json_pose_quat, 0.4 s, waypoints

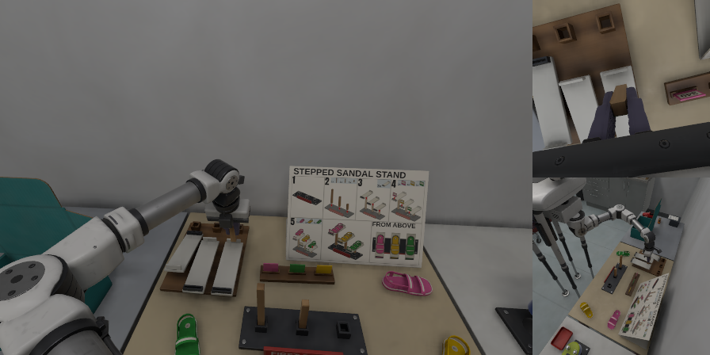R 789 108 133, 20 -2 -98, -7 -100 1, 15. Base. Camera 259 2 674, 83 1 -56, 2 -100 0
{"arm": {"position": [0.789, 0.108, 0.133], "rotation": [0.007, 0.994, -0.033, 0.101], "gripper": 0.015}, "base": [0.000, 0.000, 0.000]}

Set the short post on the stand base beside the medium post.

{"arm": {"position": [0.700, -0.007, 0.131], "rotation": [0.007, 0.994, -0.031, 0.100], "gripper": 0.000}}
